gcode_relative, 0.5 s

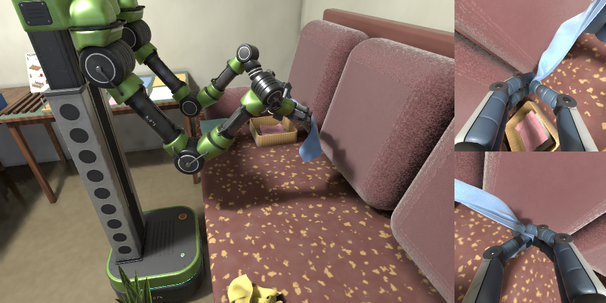R 692 -227 1015, 85 7 -53, 36 -80 48, 0, tips 0 -6 145, 12 1 146, -12 4 147. L 688 -14 1014, 81 -21 -55, -55 -59 -59, 0, tips 0 4 145, 12 -1 147, -12 -1 146. Base. Camera 323 -1043 1454, 9 83 -55, 99 -14 -5

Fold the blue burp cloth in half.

T1 G91 G1 X-62.6 Y-65.8 Z-52.8 A8.6 B8.4 C-5.5 S0.0
T2 G91 G1 X-62.3 Y-71.2 Z-53.2 A0.3 B7.2 C-0.7 S0.0
